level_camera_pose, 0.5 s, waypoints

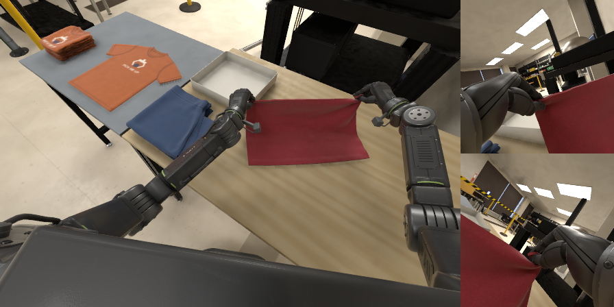R 443 463 523, -24 74 63, -4 -65 76, 0, tips 12 36 104, 19 42 106, 3 40 106, -11 38 102, -23 40 92. L 73 464 500, 46 66 59, 5 65 -76, 0, tips 13 -35 104, 18 -43 106, 4 -40 106, -11 -38 103, -23 -40 92. Base. Head 8 58. Camera 601, 0 85 53, 100 0 0
R611616381476574563496435576000t500500500i500500500m500500500r500500500l500500500 L518616375546566559505565424000t500500500i500500500m500500500r500500500l500500500 B500500500 E500500

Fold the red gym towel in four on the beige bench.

R612617369458575551494441581000t506534478i496479489m503488492 L519617362546570554506559419001t505466478i497521489m501511493 E501500
